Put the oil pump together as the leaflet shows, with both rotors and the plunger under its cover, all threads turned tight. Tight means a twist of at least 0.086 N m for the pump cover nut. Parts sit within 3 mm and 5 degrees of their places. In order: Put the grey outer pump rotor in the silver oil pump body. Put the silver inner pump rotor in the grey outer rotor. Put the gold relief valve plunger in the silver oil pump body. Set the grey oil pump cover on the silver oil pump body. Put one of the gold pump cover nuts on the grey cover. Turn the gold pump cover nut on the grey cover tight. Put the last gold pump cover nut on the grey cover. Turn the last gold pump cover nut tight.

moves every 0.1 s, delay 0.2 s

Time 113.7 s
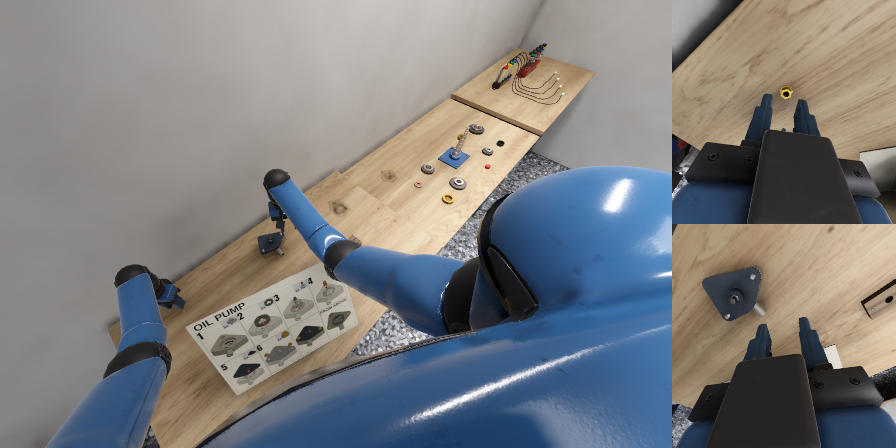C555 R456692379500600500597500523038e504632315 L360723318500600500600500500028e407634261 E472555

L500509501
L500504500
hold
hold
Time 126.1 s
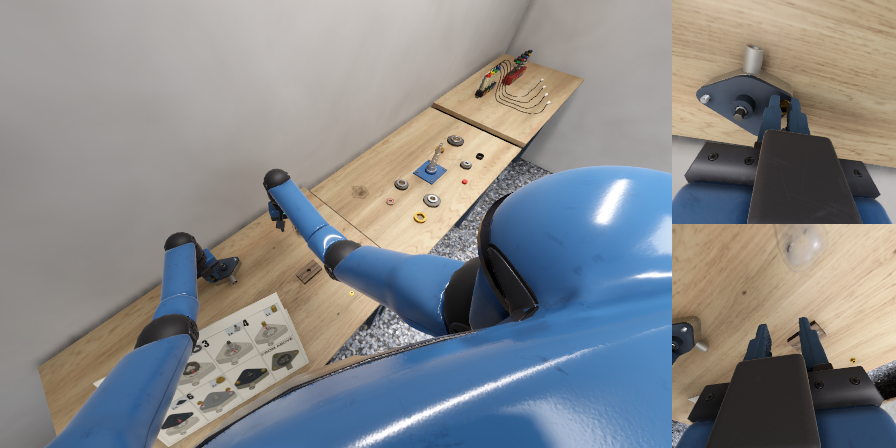C555 R456692379500600500597500523038e504632315 L387717340500600500431500427012e419631272 E472555

hold
hold
L500500500500496500500
L501500500500476500500
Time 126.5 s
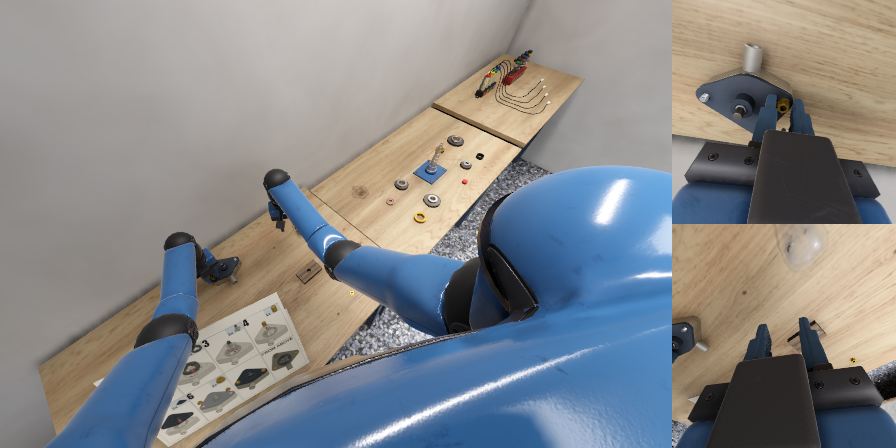C555 R456692379500600500597500523038e504632315 L387717341500600500431500427020e419631272 E472555

L501500500500454500500
L501500499500445500500
L500499500500443500500
L500500500500443500500
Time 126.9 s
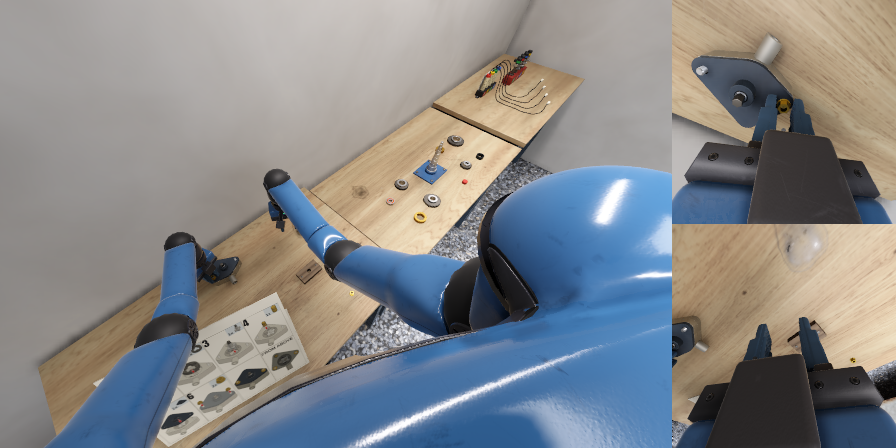C555 R456692379500600500597500523038e504632315 L387717341500600500482500402020e419631272 E472555

L500500500500443500500
L500500499500443500500
L500499499500443500500
L500499500500443500500
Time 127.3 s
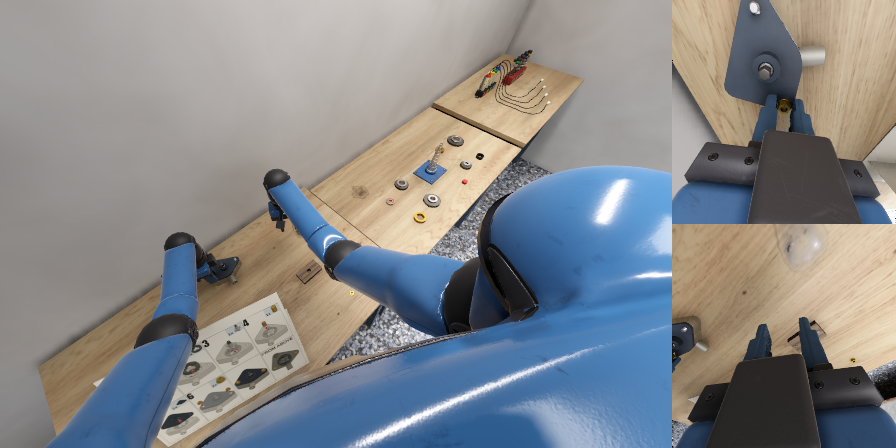C555 R456692379500600500597500523038e504632315 L387717341500600500564500423020e419631272 E472555

L500500500500443500500
L500500500500443500500
L500499500500443500500
L501499500500443500500
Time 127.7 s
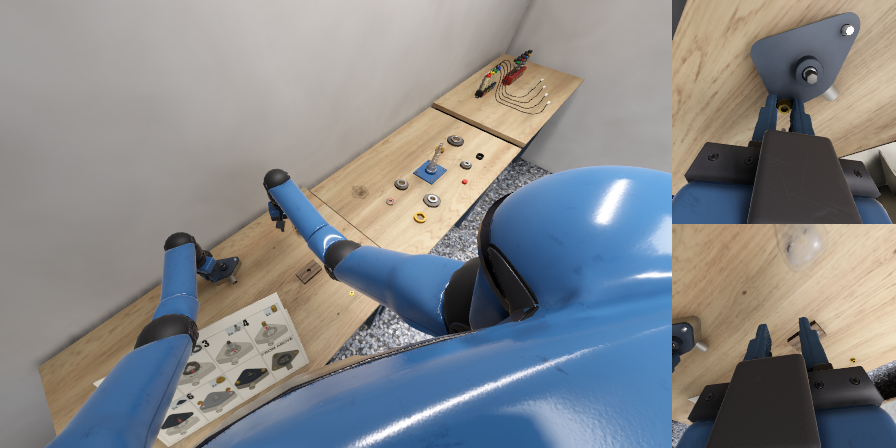C555 R456692379500600500597500523038e504632315 L387717341500600500600500500020e419631272 E472555

L501500500500443500500
L500500499500443500500
L500499500500443500500
L500500500500443500500
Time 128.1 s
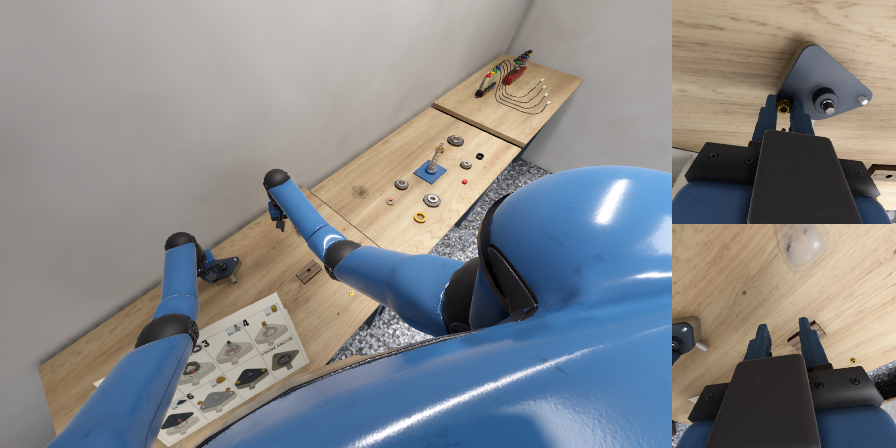C555 R456692379500600500597500523038e504632315 L387717341500600500565500576020e419631272 E472555

L500500500500443500500
L500499500500443500500
L500499500500443500500
L500500499501443500500
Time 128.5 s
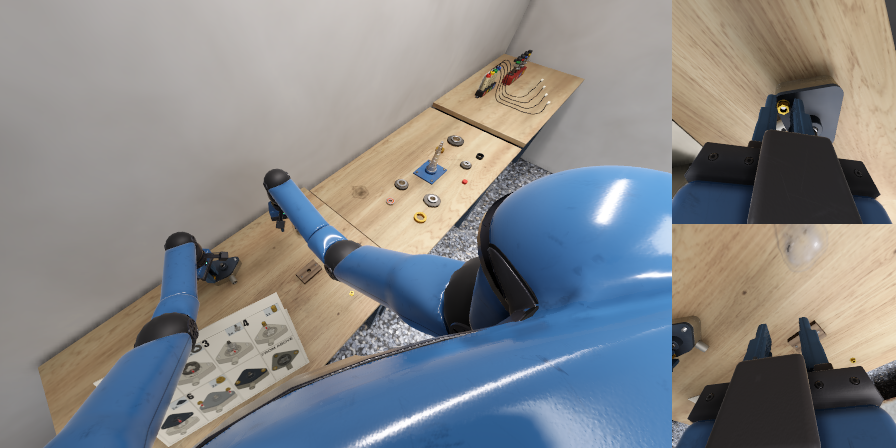C555 R456692379500600500597500523038e504632315 L387717341500600499483501599020e419631273 E472555

L500500499500443500500
L500500499500443500500
L500499501500447501480
L501500500500467500500
